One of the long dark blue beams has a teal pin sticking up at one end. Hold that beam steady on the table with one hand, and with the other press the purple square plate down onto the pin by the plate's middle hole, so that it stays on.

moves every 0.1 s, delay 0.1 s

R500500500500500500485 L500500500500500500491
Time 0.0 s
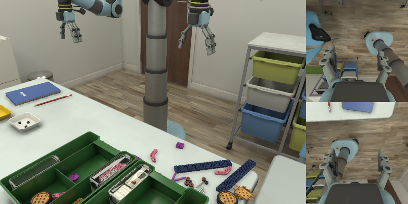C527 R398570555500600499423501563104e445538614 L540559472500600501423499563104e609503512

R500498493498500498500 L500497492500501500500
R500496483495500494472 L499492480500502500483
R499493473493500490500 L498487469500506500500
R499490466491500488479 L498485461500510500489
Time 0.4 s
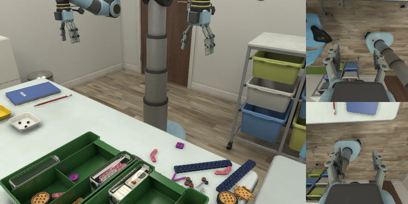C527 R398569551506600495423508563075e443538613 L540557466500600501424499565086e607504510

R499485464489500486500 L499483456499512500500
R500481463488500485477 L499482454499514500487
R500476464487500485500 L498481453499515499500
R500473465487500485477 L498481452499515499487
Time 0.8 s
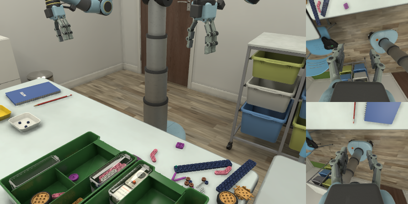C527 R398562535525595480427532560048e432533606 L539550448499600501438498578067e597506503

R499470468487500484500 L498481451499514499500
R500468470487500484477 L498481451499514499488
R500466472487500485500 L498481451498515499500
R500465474488501485481 L499481451498515499488
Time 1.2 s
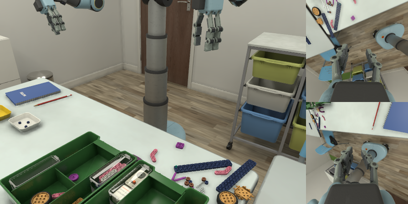C527 R398550522545582464437558551019e422527601 L537542427499600502456498590049e580508492

R500463474489500486500 L499481452498514499500
R499462473490500488489 L498481453498514499495
R499463473493500492500 L498483456498513499500
R499465474 L499485460498510499500
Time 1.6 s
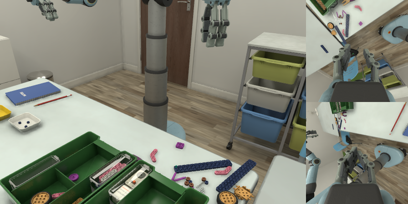C527 R397534510558566453449575542000e415521596 L536534407499600501476499597038e562499481

R499469478 L500489467498507499500
R499474482 L500494473
R500483489 L500497482
R500492496 L499498492
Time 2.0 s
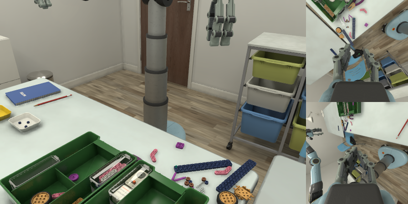C527 R396523502559565452450576541000e412513586 L535531395499600501484499599038e549483472

hold
L501500500
hold
L500500500500500500500
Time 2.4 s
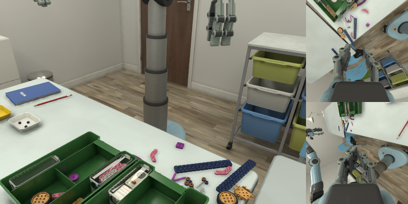C527 R396521501559565452450576540000e412512585 L535531393500600500484500599038e548480471

R500501500 L500501500
R500504500e500504501 L500503500e500503500
R500507501e500509500 L500507501e500508500
R500511501e500513501 L500511501e500513500
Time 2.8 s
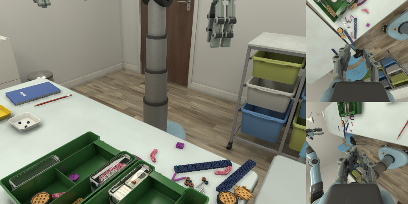C527 R396523501559565452450576540000e412512585 L535532393500600500484500599038e547480471

R500514500e500516500 L500514500e500516500
R501518500e500520500 L501518500e500519500
R501522500e500522500 L501522500e500522500
R500525500e500523501 L500525501e500524500
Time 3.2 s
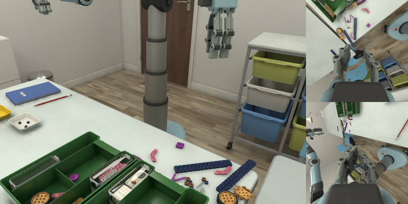C527 R396530501559565452450576540000e412519585 L535539392500600500484500599038e547486471

R500526501e500524502 L500526501e500524500
R500524501e500523501 L500524500e500523500
R500522501e500522501 L500521500e500522500
R500520500e500521500 L500520500e500522500
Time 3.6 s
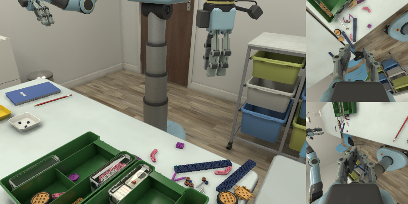C527 R396541501559564452450576540000e412529585 L535550393500600500484500599038e548497471

R500520500e500522500 L501520501e501523500
R500521500e500522500 L501521501e501523500
R500520500e500522500 L500520500e500522500
R500519501e499522500 L500519500e500522499
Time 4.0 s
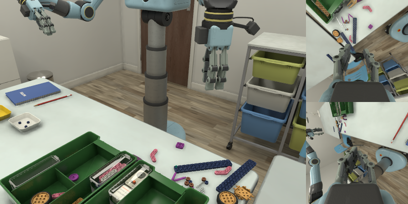C527 R396550501559565452450576540000e412538585 L535559393500600500484500599038e548506471

R500520501e499523500 L500520501e501523499
R500521501e500523500 L501521501e501523500
R501520500e500522500 L500520501e501523499
R501520500500500499500e500522500 L500519501e500522499
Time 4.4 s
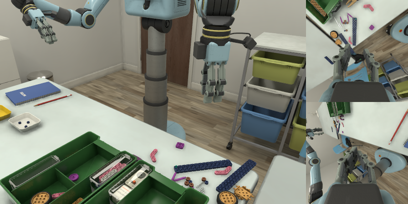C527 R396558501559565452450576540000e412547585 L535568393500600500484500599038e548516471

R500520500e499522500 L500520501e500522499
R500520501e499522500 L501520500e501523499
R500521501e500523500 L500522500e501524499
R500521500e500523500 L500521500e500524499
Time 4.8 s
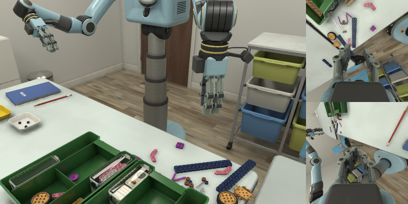C527 R396567501560564452450577540000e411556585 L535576392500600500484500599038e548526471

R500520500e500523499 L500520501e501524499
R500520500e500523500 L500520501e501524499
R501520501e500523500 L500521501e501523499
R500520501e500522500 L500520501e501522499
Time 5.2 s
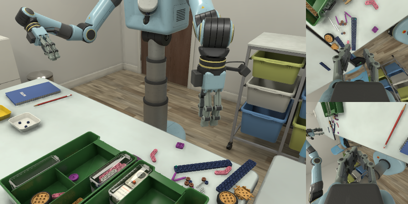C527 R396575501560564452450577540000e411566585 L535584393500600500484500599038e549536471

R500519501e499521500 L500518500e501521499
R500518500e499521499 L500517500e501522499
R500519500e499522499 L500519500e501523499
R500520500e499523499 L501520501e501524499
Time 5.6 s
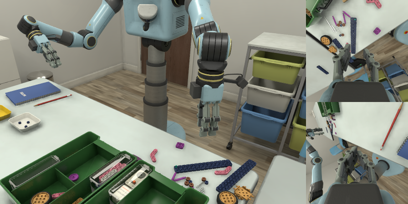C527 R396584501560564452450577541000e411575585 L535593393500600500484500599038e549546470

R500519500e499523499 L501520501e501524499
R500519501e499523499 L500520501e501524499
R500520501e500524500 L500520500e501523499
R500521500e500524500 L500520500e501524498
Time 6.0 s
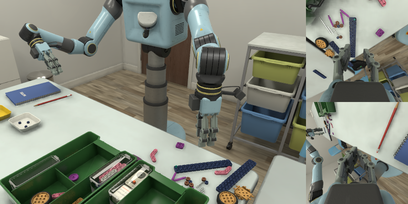C527 R396593501560564452450577540000e410585585 L535602393500600500484500599038e550556470

R501520500e499524499 L501519501e502524498
R501519500e499524499 L500520501e502525499
R500518500e499523499 L500519500e502524498
R500516500e498523498 L500516500e501523498
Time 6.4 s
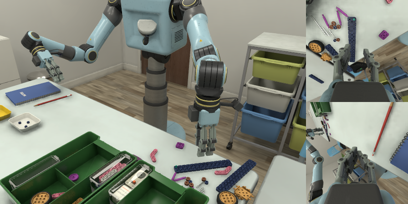C527 R397602501560564452450577541000e410595584 L535611393500600500484500599038e551567469

R500512501e498520498 L500511500e502520498
R500507501e498513499 L500507501e501513498
R500503501e499506500 L500503501e501506499
hold
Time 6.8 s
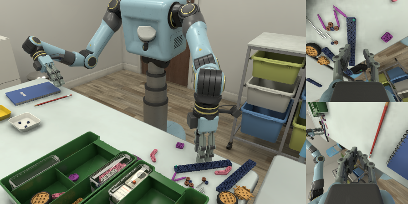C527 R396606501560564452450577540000e409603584 L535615393500600500484500599038e552575469

hold
R500501500
hold
L500500500
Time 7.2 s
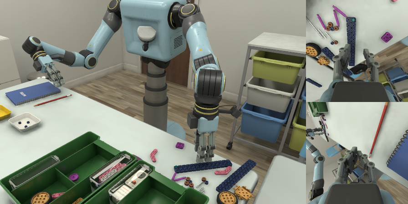C527 R396606501560564452450577540000e409603584 L535616393500600500484500599038e552575469

L500500497
L500502492
L499505490501500501500
L499508490
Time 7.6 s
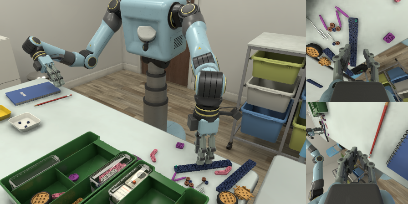C527 R396606501560564452450577540000e409603584 L535616390500600500484500599038e550573468

L499510493
L499511497
L500510499
L501508500
